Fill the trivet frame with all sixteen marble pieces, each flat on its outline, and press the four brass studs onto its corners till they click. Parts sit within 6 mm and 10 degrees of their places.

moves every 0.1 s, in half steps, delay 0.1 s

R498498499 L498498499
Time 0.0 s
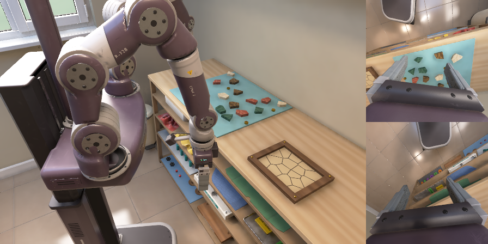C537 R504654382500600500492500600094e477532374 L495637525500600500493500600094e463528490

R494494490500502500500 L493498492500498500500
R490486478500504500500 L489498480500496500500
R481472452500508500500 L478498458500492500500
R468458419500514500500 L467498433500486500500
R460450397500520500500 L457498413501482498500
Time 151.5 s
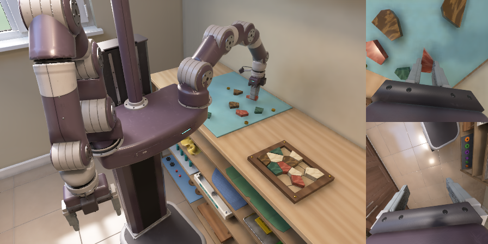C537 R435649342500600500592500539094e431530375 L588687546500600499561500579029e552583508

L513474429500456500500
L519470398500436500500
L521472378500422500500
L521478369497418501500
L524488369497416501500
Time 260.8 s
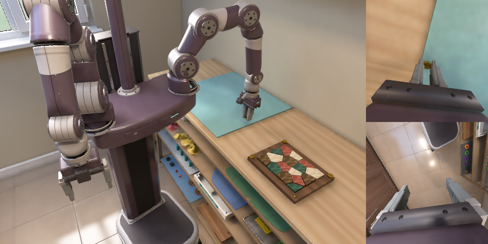C537 R425649364500600500592500539094e420530398 L569688500500600500447500585019e550563494

L502482469500516500500
L507472435500534500500
L514466407500550500500
L515470389500560500500
L517478381497566501500
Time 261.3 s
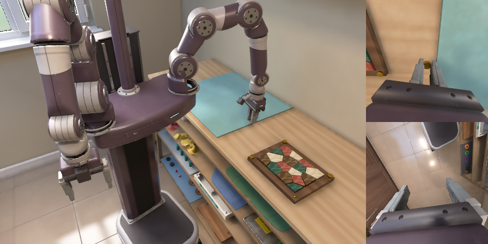C537 R425649364500600500592500539094e420530398 L572681481500600501479499598019e549558479

L519486377497568501500
L520494380497566501500
L518498379497566501500
L518498379496566500500
L518498379496566500500
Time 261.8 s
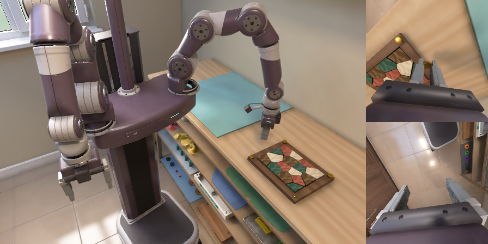C537 R425649364500600500592500539094e420530398 L578680449500600501541499591019e549559458

L518498379497566501500
L519496377498568499500
L518498379498566499500
L518498379498566499500
L518500379497566501500
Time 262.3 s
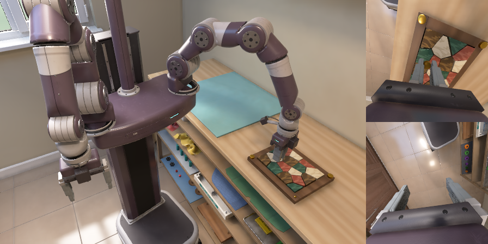C537 R425649364500600500592500539094e420530398 L584680413500600501589500545019e548567439

L519510382497566501500
L518520388497562498500
L515528405497552498500
L511532428498540499500
L507526460498522499500
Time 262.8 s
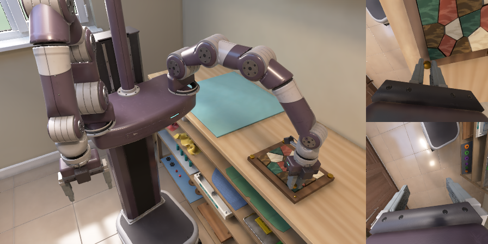C537 R425649364500600500592500539094e420530398 L588686389500600501600500501019e548585425

L502518485497510498500
L499510497
hold
hold
hold
hold
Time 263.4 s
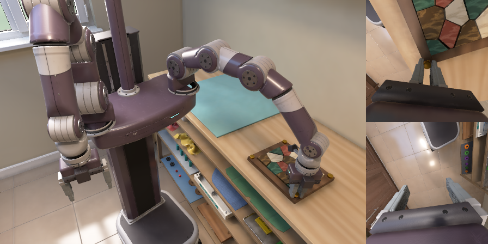C537 R425649364500600500592500539094e420530398 L589689387500600500600500497019e548588424

hold
hold
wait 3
L499498502500500500490
L501502503
L502506504
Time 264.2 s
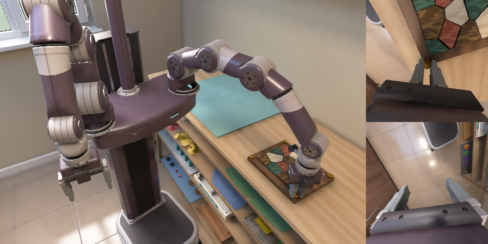C537 R425649364500600500592500539094e420530398 L589690387500600500600500497019e548588424

L502508504
L501508503
L499506502
L499506502
L499508502
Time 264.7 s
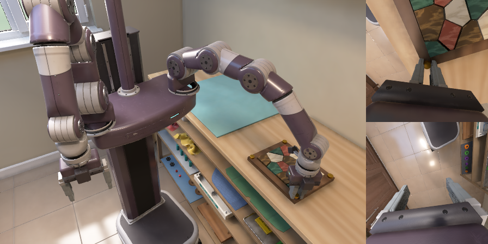C537 R425649364500600500592500539094e420530398 L589692388500600500600500497019e549590424

L499510502
L499510502
L499512502
hold
L502500501
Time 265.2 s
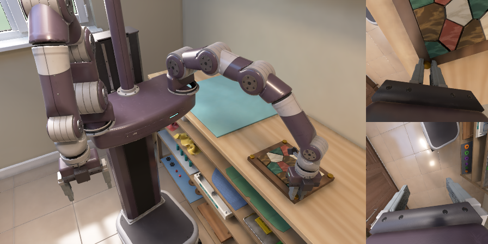C537 R424649364501600500592500539094e420530398 L589693388501600500600499497019e549592424

L499500502
hold
hold
hold
hold
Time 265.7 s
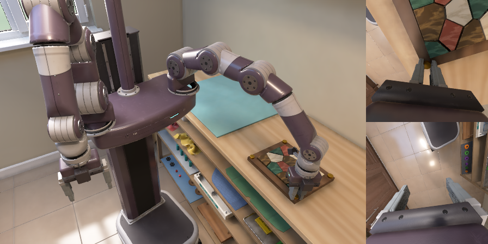C537 R425649364500600500592500539094e420530398 L589693388500600500600500497019e549591424

L499500502500500500514
L499500502500498500506
L499498502
L499488502500500500500
L498478503500500500540
